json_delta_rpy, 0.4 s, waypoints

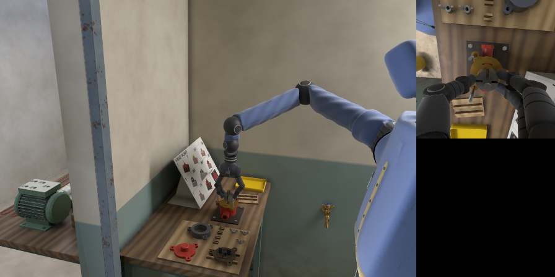R 737 -385 120, 1 -1 -100, 100 10 0, 40, tips 0 -31 176, 15 31 178, -15 31 178. Base. Camera 295 1045 882, 35 -89 -30, -93 -37 1

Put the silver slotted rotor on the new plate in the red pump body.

{"arm": {"position": {"x": -0.7, "y": -1.2, "z": -8.6}, "grip": 0.16, "thumb": {"thumb_x": 0.0, "thumb_y": 19.6, "thumb_z": -6.0}, "index": {"index_x": 0.0, "index_y": -14.9, "index_z": -4.1}, "middle": {"middle_x": 0.0, "middle_y": -15.1, "middle_z": -4.1}}, "base": {"forward": 0.1, "left": 0.0, "turn_left": 0.0}}
